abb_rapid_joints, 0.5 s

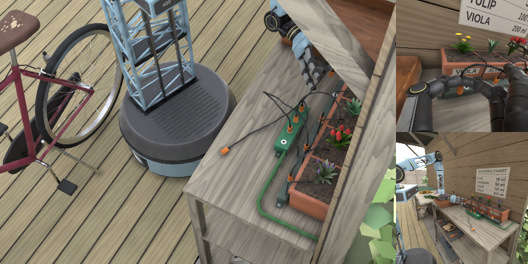R joints -49 64 -11 126 39 -79 96, 678 280 112, 98 3 -19, 6 -99 13, 0, tips 0 -13 158, 30 99 174, 0 6 161, -30 99 174. Torso joints 598. Camera 1364 -740 1506, -47 29 -83, 62 78 -8
MoveAbsJ [-48.9,63.7,-10.8,125.6,38.8,-79.3,95.9], vmax, fine, tool0;
g_MoveTo 0.0;
Set_thumb [0.0,-13.4,158.4];
Set_index [30.3,99.2,174.2];
Set_middle [0.0,6.0,161.2];
Set_ring [-30.3,99.1,174.2];
Set_torso [597.8];

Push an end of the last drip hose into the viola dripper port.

MoveAbsJ [-45.2,66.5,-13.4,120.4,34.0,-77.0,96.5], vmax, fine, tool0;
Set_thumb [0.0,-1.5,151.6];
Set_index [30.3,105.8,170.8];
Set_middle [0.0,-13.5,147.9];
Set_ring [-30.3,105.7,170.6];
